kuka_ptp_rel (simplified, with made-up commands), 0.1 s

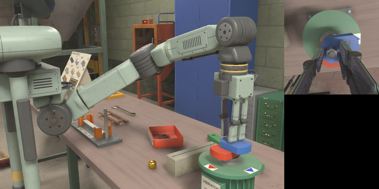R joints 21 119 87 67 64 103 -85, 522 -495 205, 0 0 -100, -13 -99 0, 29. Torso joints 620. Base. Camera -36 -959 469, 52 82 -23, 84 -54 -2

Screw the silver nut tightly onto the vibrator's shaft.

PTP_REL {A1 -0.03, A2 0.05, A3 0.00, A4 0.07, A5 -0.03, A6 -0.02, A7 -0.19}
